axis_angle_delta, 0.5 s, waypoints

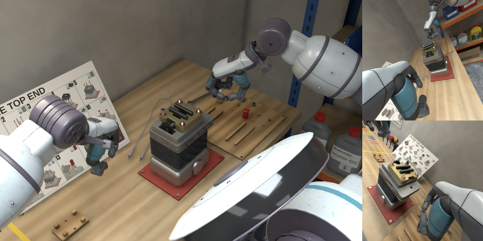R 603 -482 1013, 0 -2 -100, 89 46 -1, 2, tips 24 41 133, 27 72 135, 9 55 81. L 617 -43 1047, 1 0 -100, -49 87 0, 12, tips 24 -35 134, 26 -81 136, 9 -54 93. Base. Camera -30 322 1786, 55 -53 -65, -70 -71 -1

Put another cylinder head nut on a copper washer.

right position: -0.4 13.9 6.2; rotation: 0.09 0.01 1.00 7.9; gripper: 0.0; thumb: 0.1 0.3 -0.1; index: 0.0 -0.3 -0.1; middle: 0.0 0.0 0.0
left position: 0.0 0.0 0.0; rotation: -0.74 -0.65 0.17 0.1; thumb: 0.0 0.1 0.0; index: 0.0 0.0 0.0; middle: 0.0 0.0 0.0
base: 0.0 0.0 0.0
